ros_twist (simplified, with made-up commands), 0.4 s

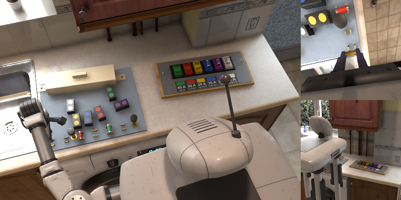R 576 435 78, 1 0 -100, -100 7 -1, 30. Base. Camera -58 200 1252, 49 -14 -86, -30 -95 -1

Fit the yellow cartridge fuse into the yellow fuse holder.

twist: {linear: {x: 0.046, y: -0.200, z: 0.070}, angular: {x: 0.00, y: 0.00, z: 0.00}}
gripper: {position: 0.025}
cmd_vel: {linear: {x: 0.000, y: 0.000}, angular: {z: 0.000}}
